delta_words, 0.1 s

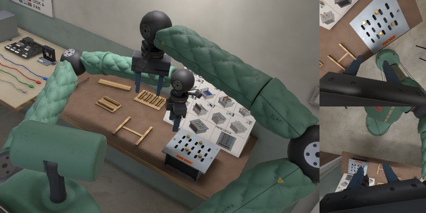R 35 552 786, 0 100 0, -100 0 10, 54. L 162 809 938, 0 100 0, 15 0 -99, 60. Base. Camera 1034, 8 61 79, 99 -13 0

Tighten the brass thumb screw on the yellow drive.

R left 1 L right 14 down 19 near 2 ccw 7 close 35 B500500500
